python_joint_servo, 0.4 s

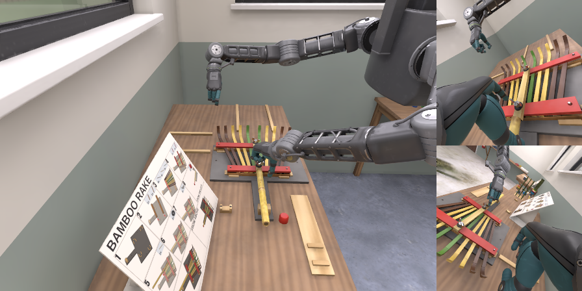R joints 68 20 -52 46 89 -84 -73, 665 -152 180, 0 0 -100, 0 100 0, 25, tips 16 19 106, 16 75 108, 6 43 74, -10 40 66. L joints 81 60 -114 108 99 -14 -29, 487 159 73, 10 -18 -98, -49 85 -21, 55, tips 15 0 124, 15 -97 125, 7 -44 74, -10 -40 66. Torso joints 398. Base. Camera 621 937 650, 3 -84 -54, -100 -4 0
right.servo_j([1.187, 0.349, -0.905, 0.803, 1.562, -1.472, -1.269])
right.gripper.move(0.025)
right.move_thumb(0.016, 0.019, 0.106)
right.move_index(0.016, 0.075, 0.108)
right.move_middle(0.006, 0.043, 0.074)
right.move_ring(-0.010, 0.040, 0.066)
left.servo_j([1.407, 1.048, -1.985, 1.881, 1.732, -0.247, -0.505])
left.gripper.move(0.055)
left.move_thumb(0.015, 0.000, 0.124)
left.move_index(0.015, -0.097, 0.125)
left.move_middle(0.007, -0.044, 0.074)
left.move_ring(-0.010, -0.040, 0.066)
torso.move(0.398)
base.move(0.000, 0.000, 0.000)

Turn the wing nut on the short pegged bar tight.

right.move_middle(0.006, 0.043, 0.075)
left.servo_j([1.420, 1.056, -1.987, 1.891, 1.719, -0.254, -0.483])
left.gripper.move(0.051)
left.move_thumb(0.015, -0.002, 0.124)
left.move_index(0.015, -0.090, 0.124)
